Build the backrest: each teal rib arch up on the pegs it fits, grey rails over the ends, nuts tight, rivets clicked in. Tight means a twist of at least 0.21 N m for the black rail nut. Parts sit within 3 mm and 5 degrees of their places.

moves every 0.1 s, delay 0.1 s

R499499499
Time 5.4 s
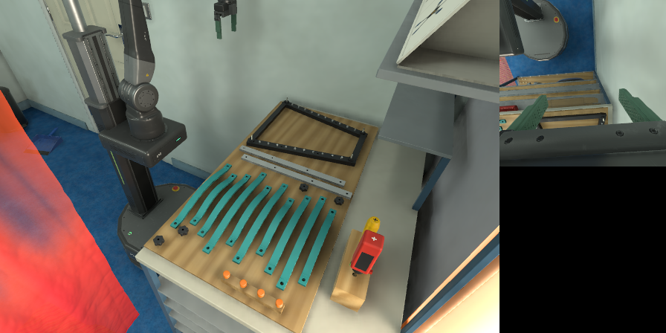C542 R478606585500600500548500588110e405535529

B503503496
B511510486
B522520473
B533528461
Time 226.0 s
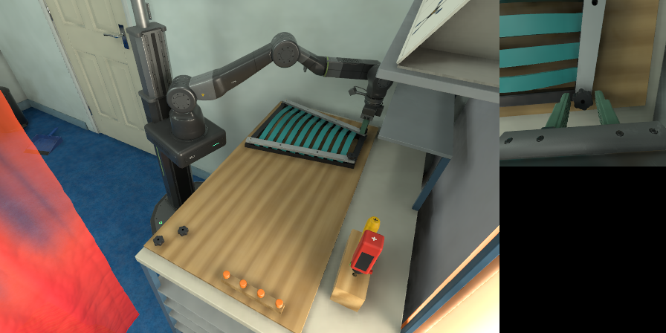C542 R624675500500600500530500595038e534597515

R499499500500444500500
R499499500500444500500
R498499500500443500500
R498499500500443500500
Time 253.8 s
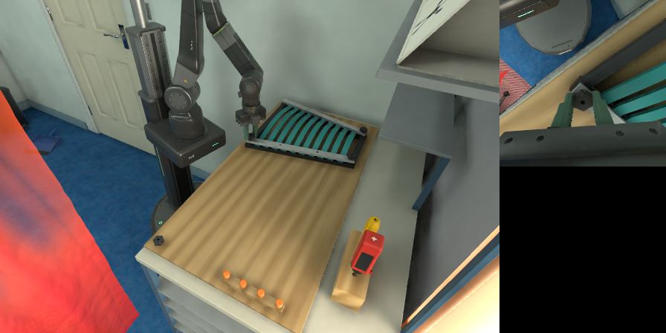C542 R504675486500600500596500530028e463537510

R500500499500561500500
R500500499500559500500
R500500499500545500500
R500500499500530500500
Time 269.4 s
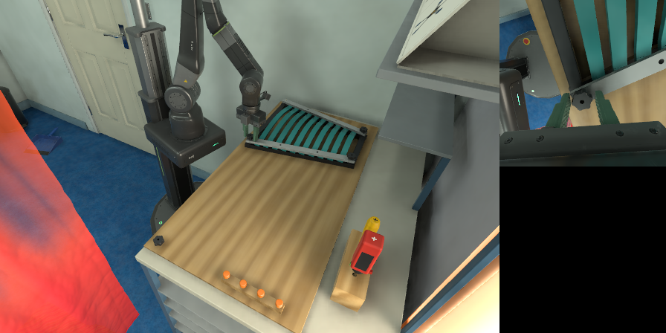C542 R504675486500600500590500456038e463537510

R500500500500441500500
R499500500500442500500
R499500500500442500500
R500499500500441500500
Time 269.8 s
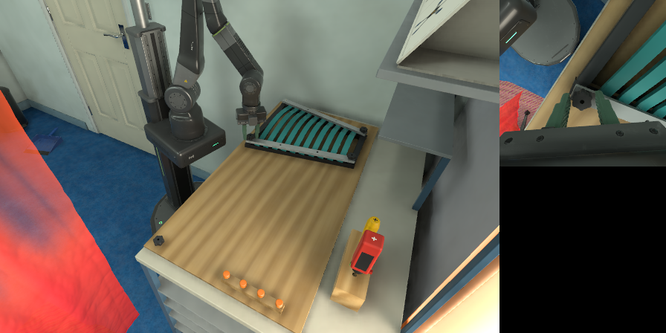C542 R504675486500600500592500540038e463537510

R500499500500441500500
R499500499500441500500
R499500499500441500500
R499500500500442500500
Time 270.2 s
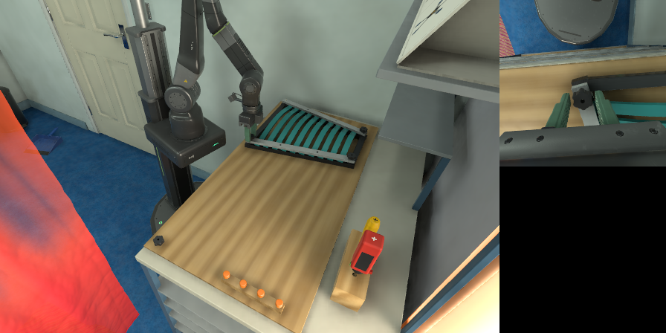C542 R504675486500600500528500596038e463537510

R500499500500442500500
R500500500500441500500
R499500500500441500500
R499500500500441500500
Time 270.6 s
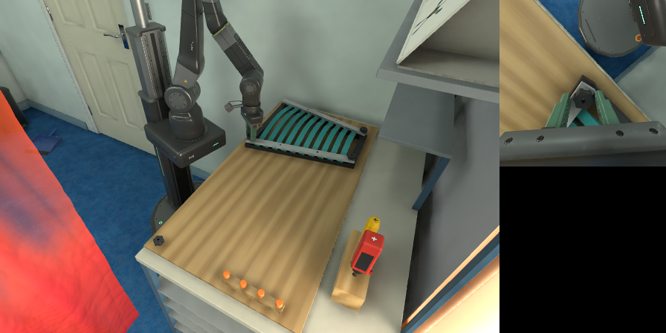C542 R504675486500600500445500583038e463537510

R499499500500441500500
R500499500500441500500
R500500500500442500500
R499500500500442500500
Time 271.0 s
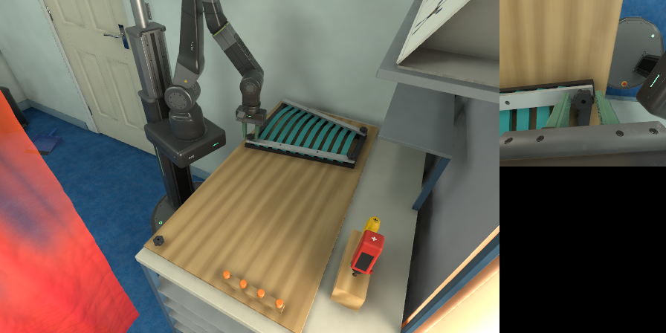C542 R505675486500600500401500511038e464537510

R499500500500441500500
R499500500500441499500
R500500500500441499500
R500499499500445500462
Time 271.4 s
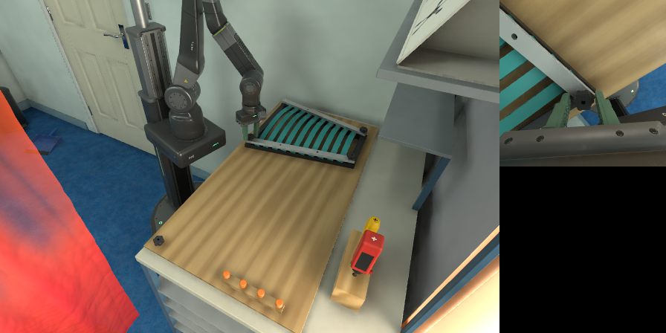C542 R504675486500600500428500431038e463537510

R500499499500466500500
R499500500500488500500
hold
hold
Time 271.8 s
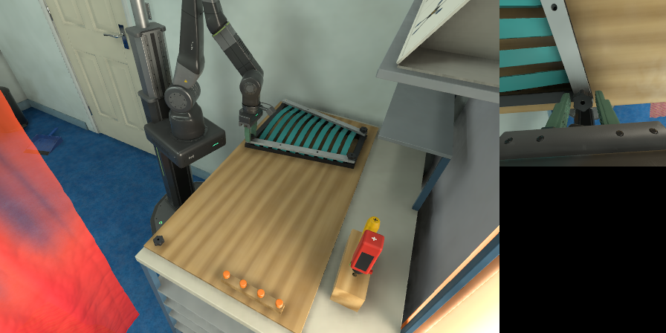C542 R504675486500600500452500412028e463537510

hold
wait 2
R500500500500524500500
R500500500500548500500
R500499500500558500500
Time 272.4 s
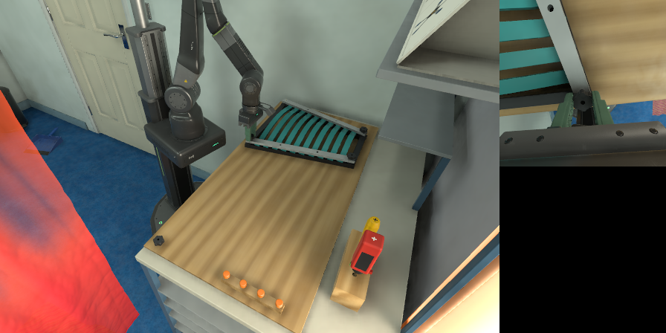C542 R504675486500600500433500426028e463537510

R500499500500559500500
R500499500500559500500
R500499500500559500500
R500499500500559500500
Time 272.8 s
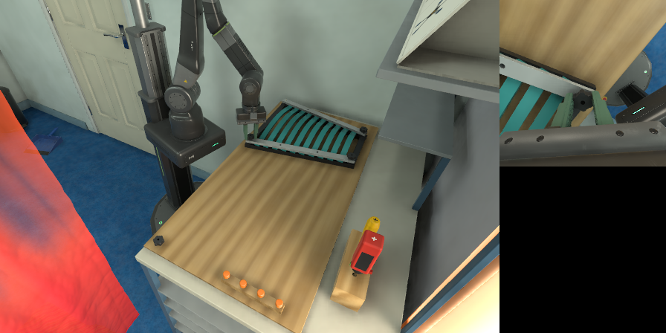C542 R504675486500600500400500504028e463537510

R501499500500559500500
R501499500500559500500
R501499500500559500500
R501499500500559500500
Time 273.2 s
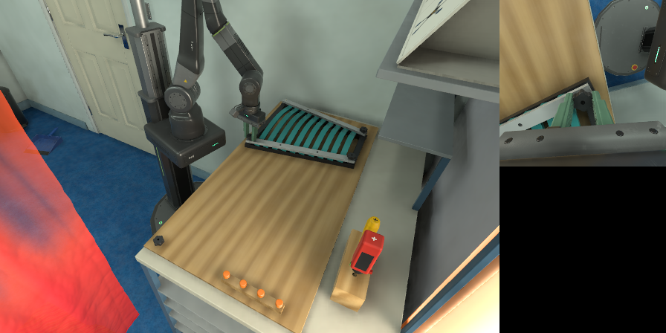C542 R504675486500600500439500579028e463537510

R501499500500559500500
R501499500500559500500
R501499500500559500500
R501499499499559500500
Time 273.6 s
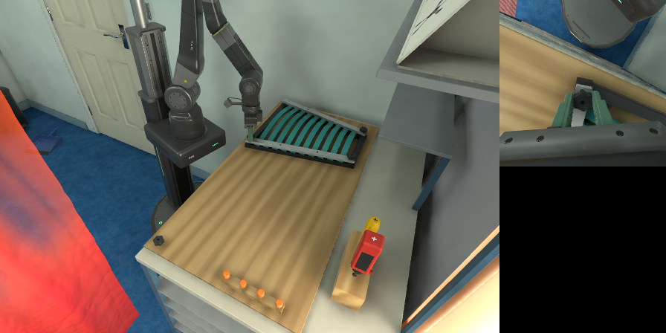C542 R504675486500600500522500598028e463537510

R501499499499558500500
R501499499499558500500
R501499499499559500500
R501499499500559500500
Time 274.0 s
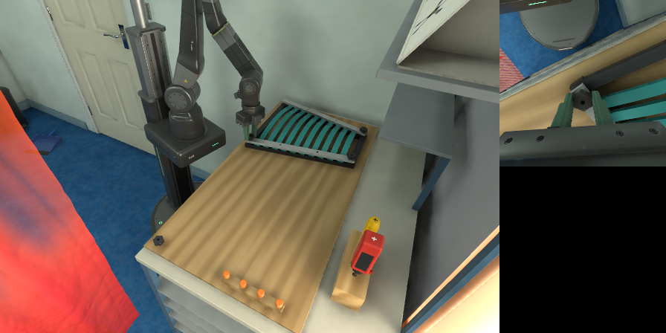C542 R504675486500600500588500547028e463537510

R501499498500559500500
R501499498500559500500
R500499498500556500500
R500499499500543500500
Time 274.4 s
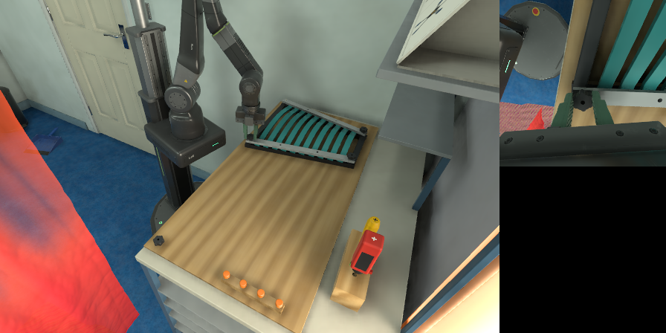C542 R504675486500600500593500462028e463537510

R500499499500528500500
R500499499500521500500
R500499499500520500500
R500499499500520500500
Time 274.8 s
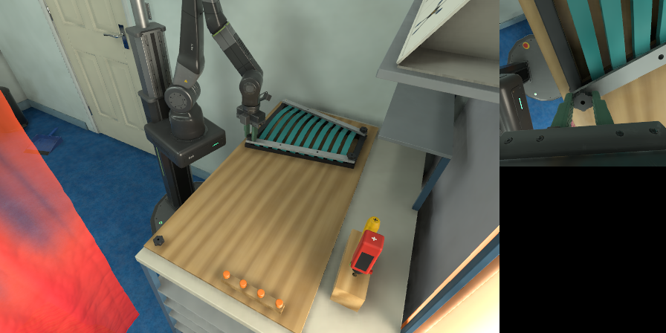C542 R504675486500600500568500427028e463537510

R500499499500518500514
R500499499500511500510
hold
hold
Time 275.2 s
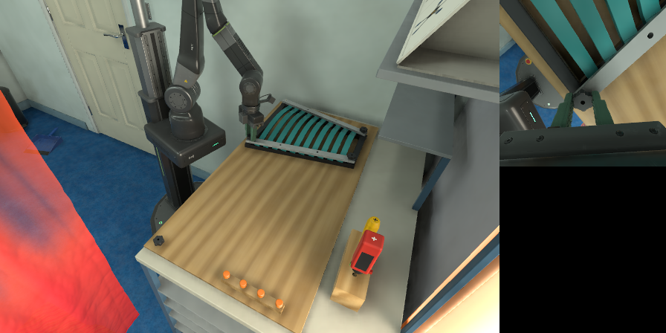C542 R504675486500600500551500414028e463537510

hold
R499499499
hold
hold
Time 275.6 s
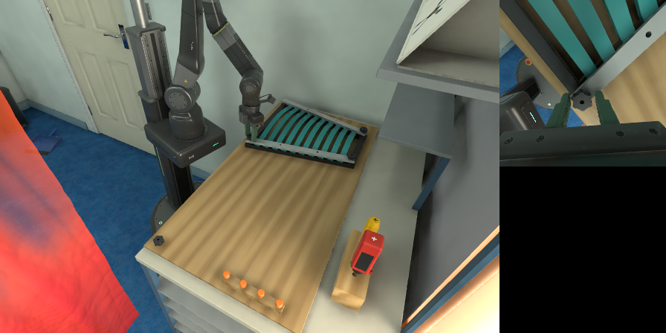C542 R504675486500600500552500414038e463537510

hold
R500500500500476500500
R500500500500452500500
R499500500500442500500
R499500500500441500500
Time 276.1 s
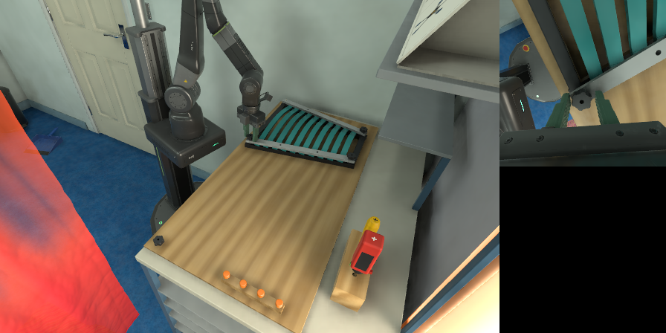C542 R505675486500600500584500445038e463537510

R499499500500441500500
R500499500500441500500
R500500500500441500500
R499500500500441500500
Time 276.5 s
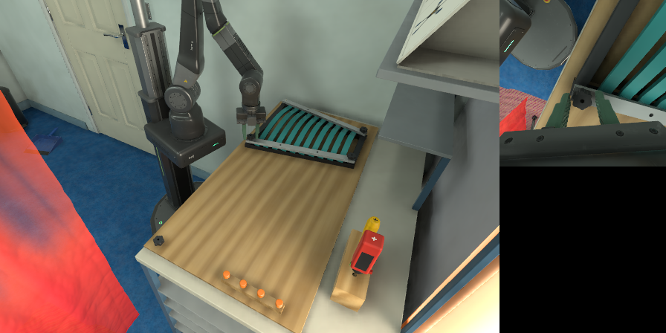C542 R505675486500600500595500530038e463537510

R499500500500442500500
R499500500500442500500
R500500500499441500500
R500499500499441500500
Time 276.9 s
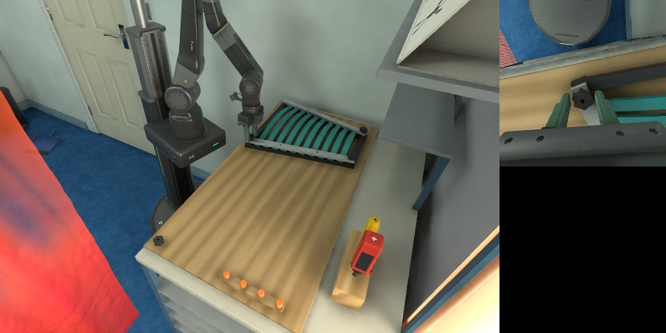C542 R504675486500600500539500592038e463537510

R499499500500441500500
R499500499500441500500
R500500499500442500500
R500500500500442500500
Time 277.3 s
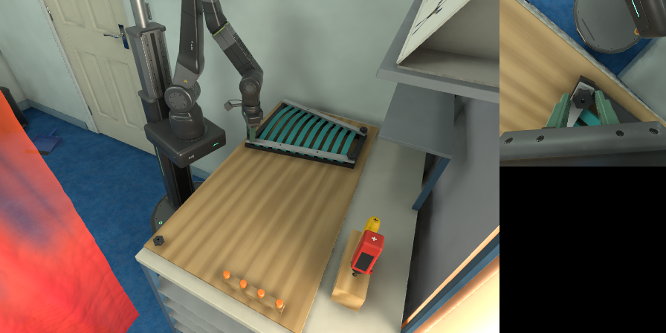C542 R504675486500600500454500589038e463537510

R499499500500441500500
R499499500500441500500
R499500500500441500500
R500500500499441500500
